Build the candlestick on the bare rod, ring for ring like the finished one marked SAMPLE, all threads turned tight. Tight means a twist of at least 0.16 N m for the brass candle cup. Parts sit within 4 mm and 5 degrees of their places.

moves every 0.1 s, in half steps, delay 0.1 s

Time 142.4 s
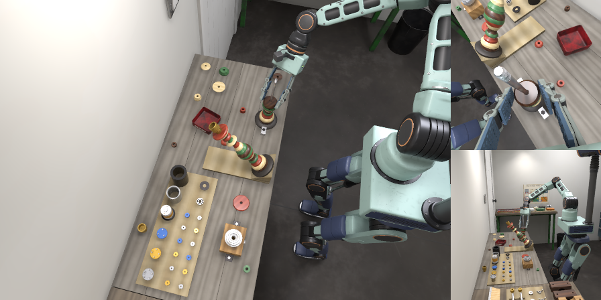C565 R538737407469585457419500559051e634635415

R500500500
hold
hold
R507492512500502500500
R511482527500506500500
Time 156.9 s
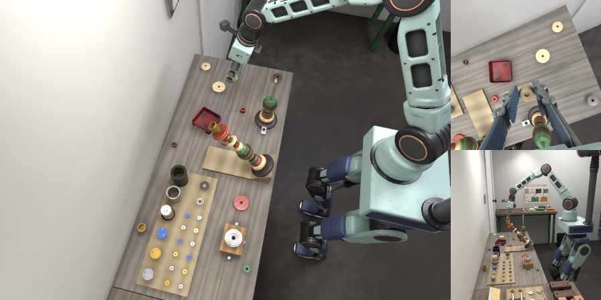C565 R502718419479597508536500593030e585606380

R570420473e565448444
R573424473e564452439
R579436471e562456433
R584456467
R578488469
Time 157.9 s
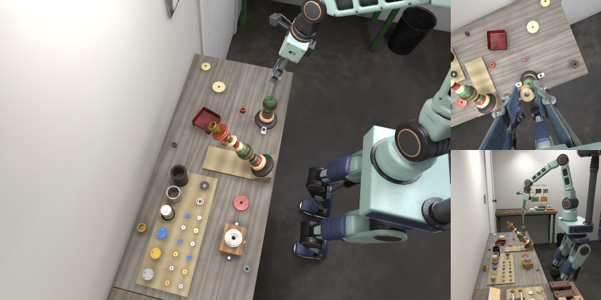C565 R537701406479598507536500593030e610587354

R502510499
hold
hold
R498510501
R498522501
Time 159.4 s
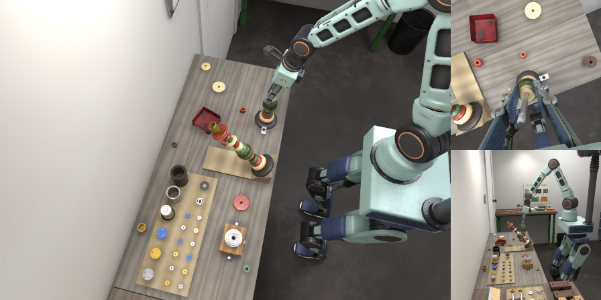C565 R536730406480598508536500593032e599595372

hold
hold
hold
R485496507499504498500
R466498514498510497500
R448512521496516495500e457526523
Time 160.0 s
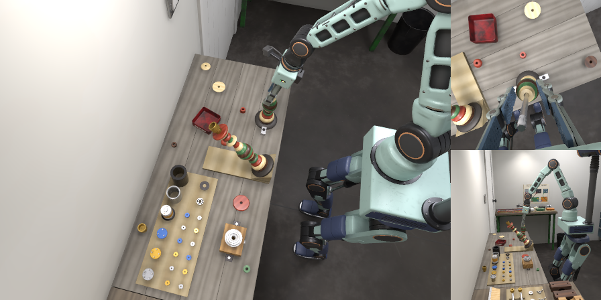C565 R535731407481598508537500593045e598596372

R437528527497524492497e440540530
R440544527494528489500
R449558522494532489497
R462568520494532489500
R473572514494532492500
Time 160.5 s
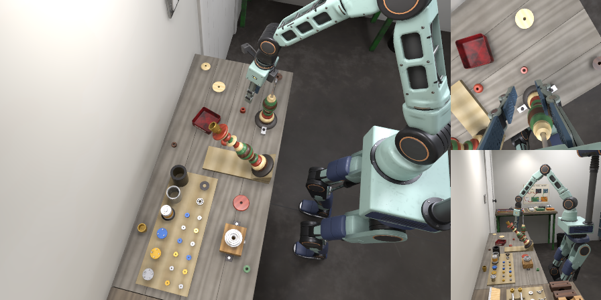C565 R521738413489599506555501584040e581607380

R481576512494530492500
R485578510494528492500
R489564506495520497500
R495544504497510500500
R500522503500504500500
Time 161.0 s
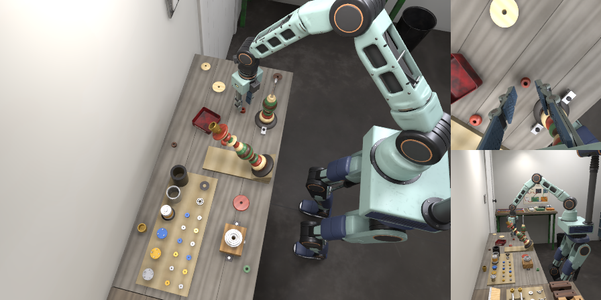C565 R515760416499600500577500564040e566625386

hold
hold
hold
hold
R500510500
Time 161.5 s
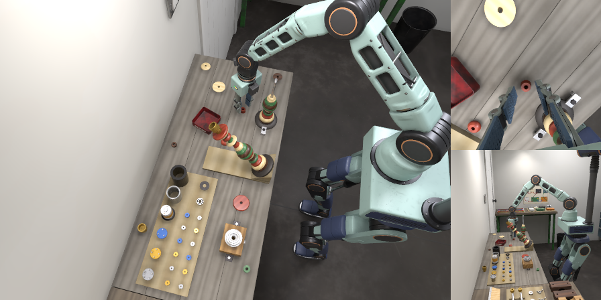C565 R515763416499600500578500563040e565627387

R502520499
R500524500
R500522500500502500493
R500514500
R500508500500500500500
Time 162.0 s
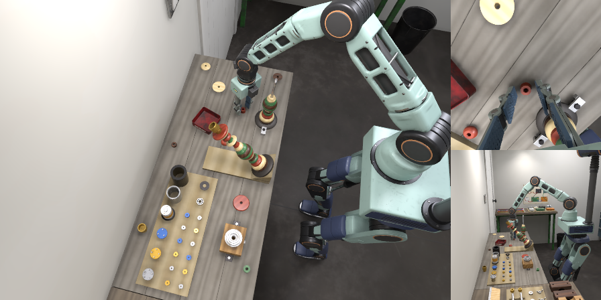C565 R515767416499600500578500563040e563630388

hold
hold
R500500500500500500490
R500500500500500500490
R500500500500500500483
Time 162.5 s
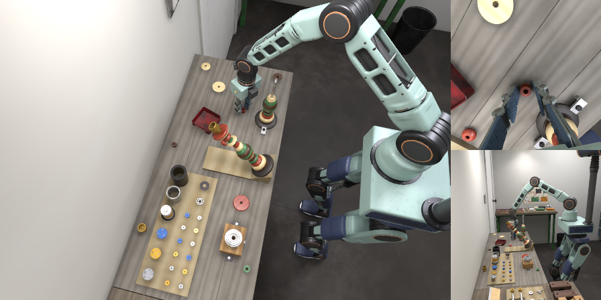C565 R515768416499600500578500562027e563630388

hold
hold
hold
R499498498
R500486500500498500500
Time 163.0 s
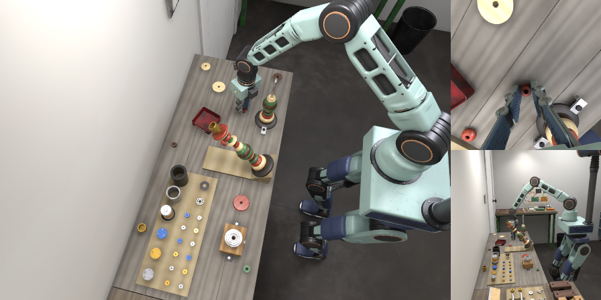C565 R515768416499600500578500562022e563630388

R502466499500496500500
R504440499500492500500
R506418498500488500500
R508406497500484500500
R508404497499480498500
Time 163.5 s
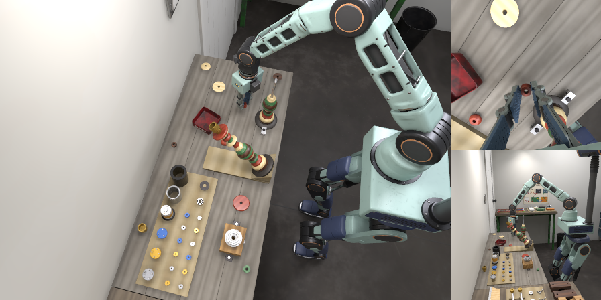C565 R515756416499600501574500567022e568622385

R508404497499478498500
R509404495499478498500
R511404494499478498500
R511404494500478500500e548458480
R515406493500478500500
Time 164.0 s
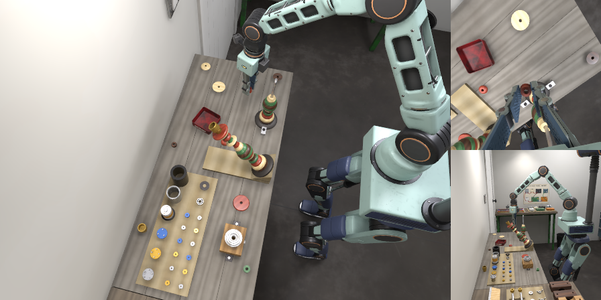C565 R518732415499600501561500579022e580607378

R519406492499478498500
R526406487499480498500
R533414484499482498500
R548430477499484498500
R557454473499488498500
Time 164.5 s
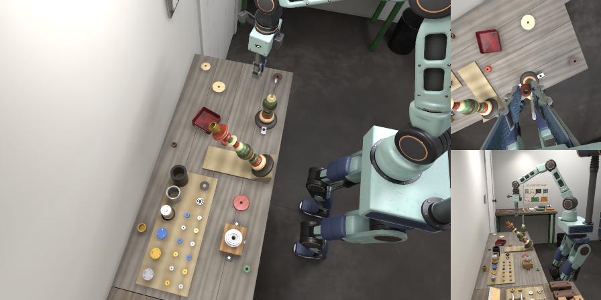C565 R524703412499600501542500591022e593596369

R556486474
R547514478499498498500
R529526488
R509524495
R502520499500500500500
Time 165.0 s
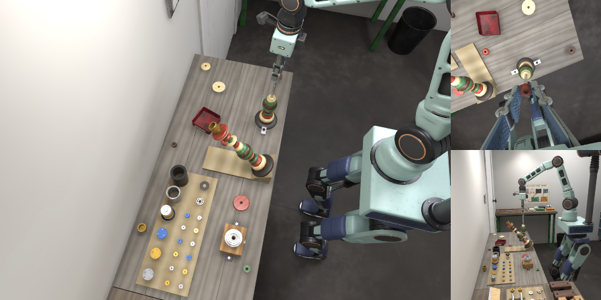C565 R537700406500600500537500593022e602590361

R500518500
hold
hold
hold
R500512500
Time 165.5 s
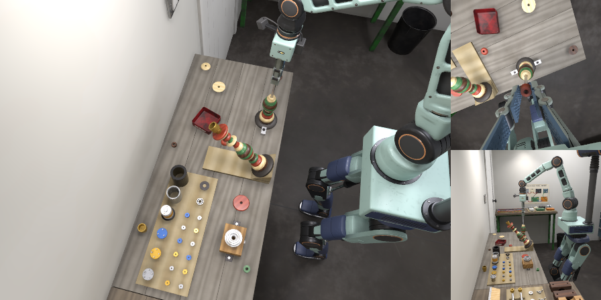C565 R538704405500600500536500593022e601591362

R500528500
R500548500
R500566500
R500576500
R500574500
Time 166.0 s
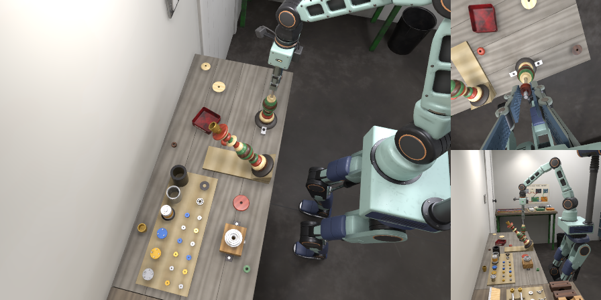C565 R538712406500600500536500593022e598593366

R500560500
R500540500500500500514
R500518500
hold
hold
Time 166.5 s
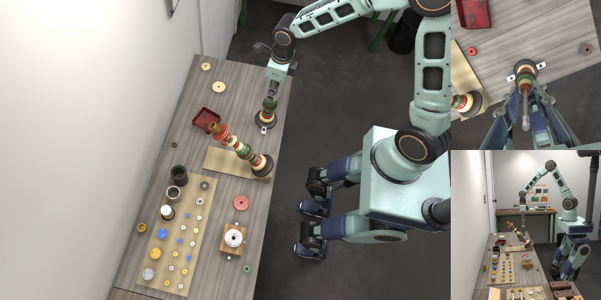C565 R537728406500600500537500593034e592598372

hold
hold
R485498504
R466498509
R439504510
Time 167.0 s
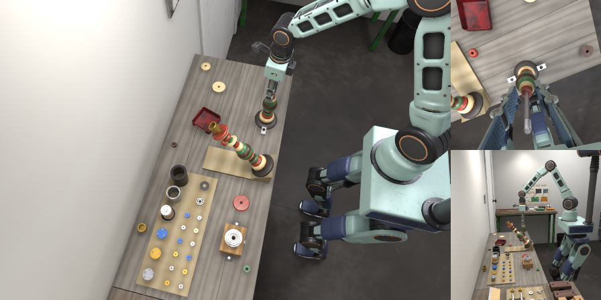C565 R535727406500600500536500593036e592598372

R417508507e456534525
R403516500501500502500
R401522494
R402528488502500506500
R402530488503500508500
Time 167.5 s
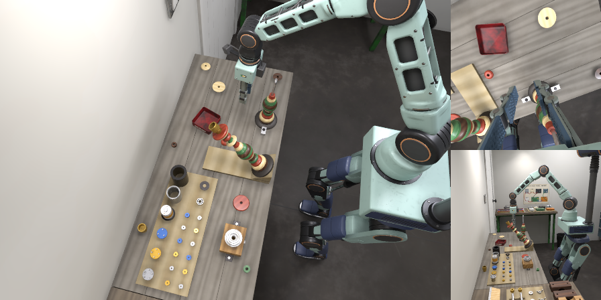C565 R511731406499600500536500593036e578608378

R403530490503500508500
R403532493503500508500
R401532494503500510500
R403532493503500510500
R405534486503500510500
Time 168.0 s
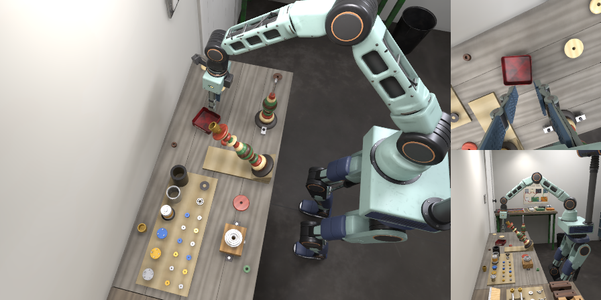C565 R484740404493600502537501593036e562622378

R407536476506500511500
R412538463506500511500
R419538449503500510500
R427540440503500510500
R435542434505498509500
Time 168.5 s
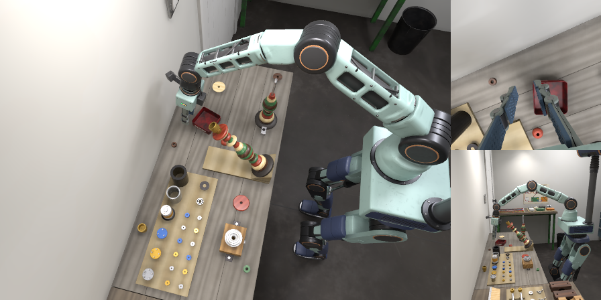C565 R461750394485599505537501593036e548639372

R442542433503498508500
R449542436502500506500
R464536454
R479526473501500504500
R491514489
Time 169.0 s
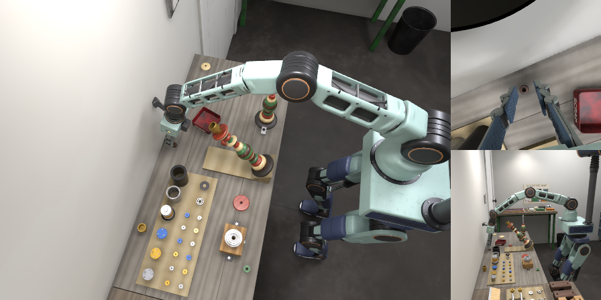C565 R448760378481598507536500593036e538651362

hold
hold
hold
hold
hold
R500508500
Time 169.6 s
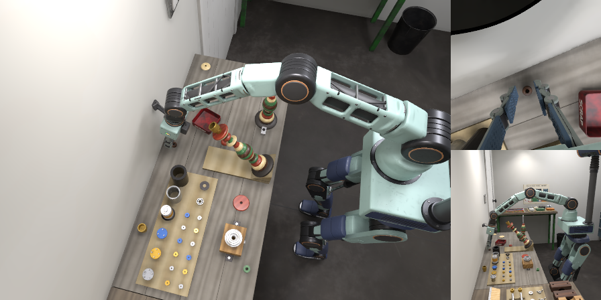C565 R447762377480598507536501593036e538652361

R500520500
R500526500
R500524500500500500495
R500514500
R500506500
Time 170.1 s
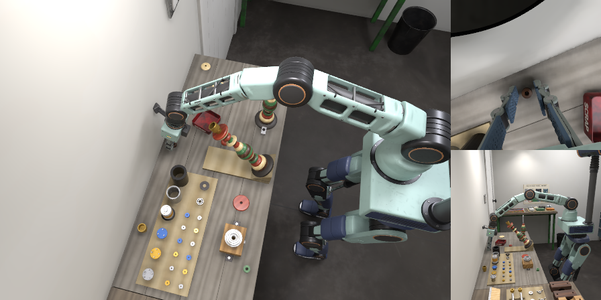C565 R447767377480598507536501593034e537655361

hold
R500502500500500500479
hold
hold
hold
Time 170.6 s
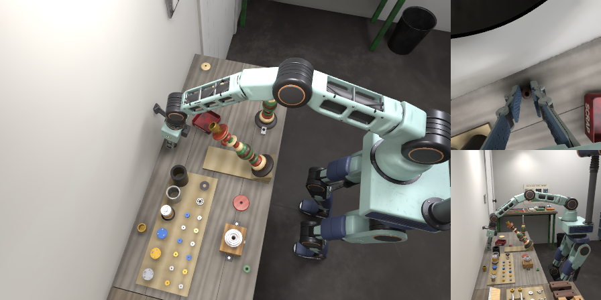C565 R447767377480598507536501593021e537656361

hold
hold
R501498502
R505486506
R508470514
R520450532e520456525
